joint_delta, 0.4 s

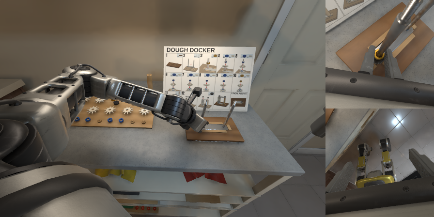R joints 108 35 -65 112 -61 115 -93, 319 -121 288, 0 0 -100, 0 -100 0, 110. L joints 77 52 -94 124 -146 59 67, 482 123 43, 66 -25 -71, -36 -93 0, 20. Torso joints 405. Base. Head 35 40. Camera 110 49 408, 63 44 -64, 57 -82 0

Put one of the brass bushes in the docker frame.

R501500500499500501500500 L485498497493481493505492 B500500500
